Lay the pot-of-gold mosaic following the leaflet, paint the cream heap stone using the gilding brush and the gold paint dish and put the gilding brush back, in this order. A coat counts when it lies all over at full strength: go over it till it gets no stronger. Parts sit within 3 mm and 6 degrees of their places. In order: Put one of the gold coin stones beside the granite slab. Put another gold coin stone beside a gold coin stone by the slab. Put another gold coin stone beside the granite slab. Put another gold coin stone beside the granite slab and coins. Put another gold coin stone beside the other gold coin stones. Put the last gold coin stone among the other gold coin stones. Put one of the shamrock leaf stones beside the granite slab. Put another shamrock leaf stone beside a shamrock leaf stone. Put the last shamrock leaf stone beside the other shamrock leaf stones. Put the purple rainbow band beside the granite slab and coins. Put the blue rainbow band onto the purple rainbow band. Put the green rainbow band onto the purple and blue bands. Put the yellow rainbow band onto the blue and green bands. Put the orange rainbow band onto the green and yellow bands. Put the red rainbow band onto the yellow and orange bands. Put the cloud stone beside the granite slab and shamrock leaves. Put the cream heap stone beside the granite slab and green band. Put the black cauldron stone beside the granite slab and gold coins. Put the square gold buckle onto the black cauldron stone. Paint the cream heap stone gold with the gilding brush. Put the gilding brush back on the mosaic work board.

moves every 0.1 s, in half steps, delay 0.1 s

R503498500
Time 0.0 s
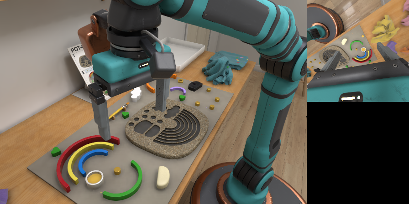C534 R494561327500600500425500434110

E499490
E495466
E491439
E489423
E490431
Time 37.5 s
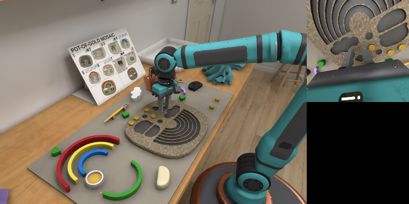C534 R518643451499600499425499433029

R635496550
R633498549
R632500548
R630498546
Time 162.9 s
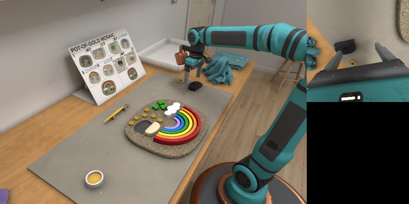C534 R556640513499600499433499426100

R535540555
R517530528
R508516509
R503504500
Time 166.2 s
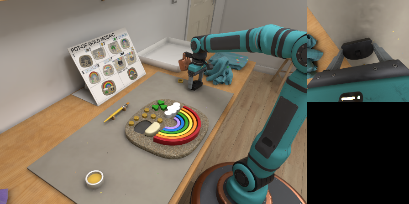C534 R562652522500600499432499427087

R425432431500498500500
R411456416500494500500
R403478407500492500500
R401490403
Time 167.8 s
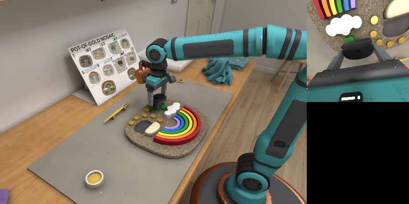C534 R506639458501600501441501419087

R443512379
R446524384498494501500
R460536409
R474542440
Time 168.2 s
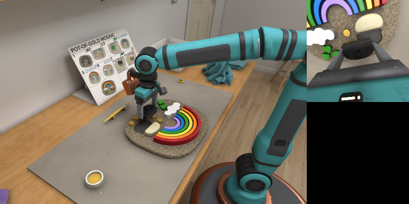C534 R496641437500600501444501417087

R489532472
hold
hold
hold
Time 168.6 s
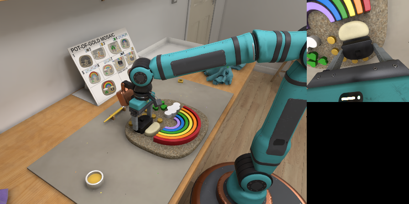C534 R493648429500600500445500416087

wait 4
R504496502
hold
hold
hold
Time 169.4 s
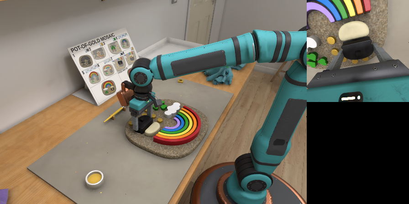C534 R493648430500600500445500416087

hold
R503500498
R503504498
R503508498
R502510499
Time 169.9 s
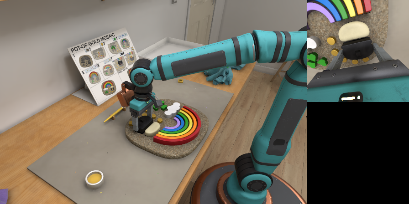C534 R493648429500600500445500416087

R502512499
R503514501
R503508501
hold
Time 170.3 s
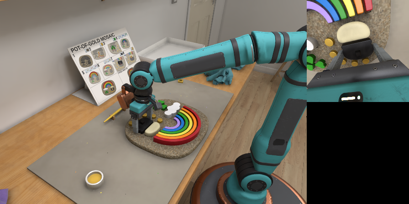C534 R493651429500600500445500416087

hold
R502498499500502500510
R502498499500502500506
hold
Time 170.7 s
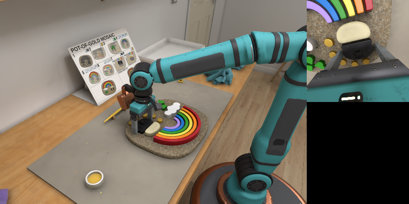C534 R493651429500600500445500417097

R503498501
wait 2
R503474501
R506454506
R522442540498498501500
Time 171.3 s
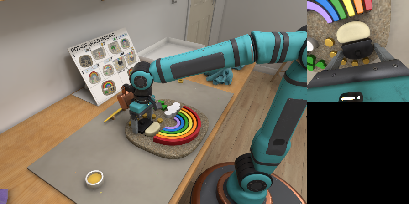C534 R493650429500600500445500417093

R541452583498496501500
R556470617500490500500
R560484625500484500460
R559492623502482499460
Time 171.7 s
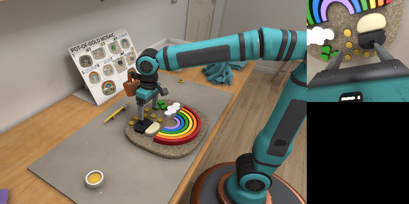C534 R499642443500600499448499415093

R559496623502484499460
R559498623502486499476
R560498622502488499500
R560498622502488499500
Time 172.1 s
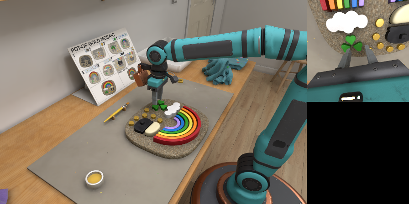C534 R509642464500600499456499410042

R559498623502488499500
R557500623502486499500
R558500623502486499500
R558500623504488498500
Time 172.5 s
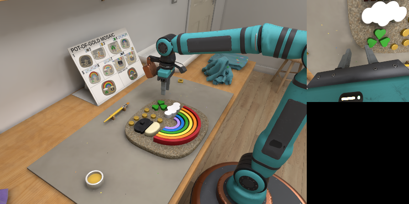C534 R519642485500600498463498407042

R559498623504488499500
R558498623502488499500
R559500624502486499500
R558502624502486499500
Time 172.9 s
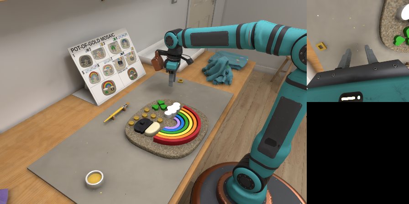C534 R529642506500600499470499405042

R559502622502484499500
R557512621502484499500
R555522614502488499500
R544534590502492500500
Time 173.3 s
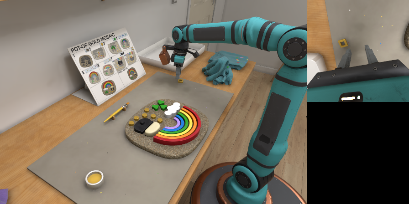C534 R539643527500600499478499402042

R529540559
R514530528
hold
R502502502
